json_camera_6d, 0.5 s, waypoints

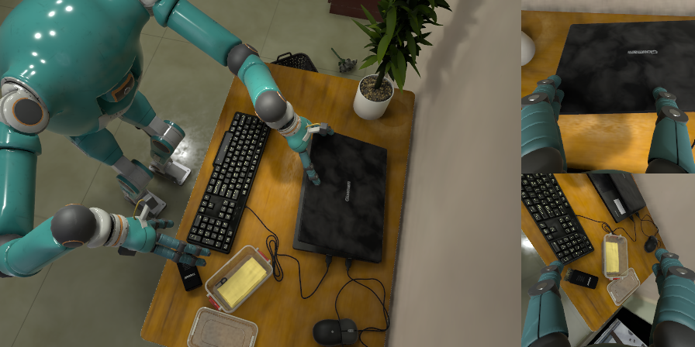R -165 141 848, 67 22 71, 62 37 -69, 126, tips 0 -75 146, 12 74 147, -12 74 147. L 161 -48 1052, 59 44 68, -24 90 -37, 126, tips 0 75 145, 12 -74 147, -12 -74 147. Camera 1037, -2 -42 -91
{"right": {"position": [-0.165, 0.141, 0.848], "rotation": [0.417, -0.902, -0.108, 0.618, 0.369, -0.694], "gripper": 0.126, "thumb": [0.000, -0.075, 0.146], "index": [0.012, 0.074, 0.147], "middle": [-0.012, 0.074, 0.147]}, "left": {"position": [0.161, -0.048, 1.052], "rotation": [0.771, -0.053, -0.634, -0.241, 0.898, -0.368], "gripper": 0.126, "thumb": [0.000, 0.075, 0.145], "index": [0.012, -0.074, 0.147], "middle": [-0.012, -0.074, 0.147]}}

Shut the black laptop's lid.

{"right": {"position": [-0.108, 0.182, 0.883], "rotation": [0.359, -0.915, 0.182, 0.753, 0.169, -0.636], "gripper": 0.126, "thumb": [0.000, -0.075, 0.146], "index": [0.012, 0.074, 0.147], "middle": [-0.012, 0.074, 0.147]}, "left": {"position": [0.151, -0.023, 1.112], "rotation": [0.826, -0.007, -0.564, -0.244, 0.897, -0.368], "gripper": 0.126, "thumb": [0.000, 0.075, 0.145], "index": [0.012, -0.074, 0.147], "middle": [-0.012, -0.073, 0.147]}}
